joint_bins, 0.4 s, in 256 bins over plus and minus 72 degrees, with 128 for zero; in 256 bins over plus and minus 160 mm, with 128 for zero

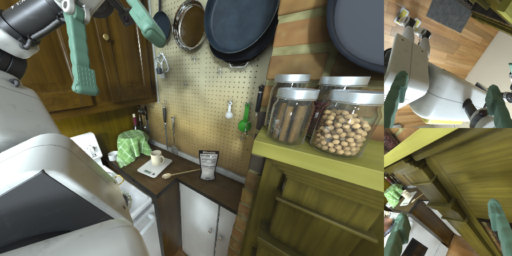R joints 15 64 51 136 -65 30 -68, 417 -327 408, 51 80 -31, 72 -59 -37, 124. L joints 42 126 24 110 65 101 136, 192 290 658, 0 -53 -85, 52 -73 45, 124. Torso joints 516. Camera 148 72 642, 59 72 -37, 77 -64 0

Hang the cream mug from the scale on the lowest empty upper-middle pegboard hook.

128 128 128 128 128 128 128 255 143 147 83 131 155 110 126 255 128
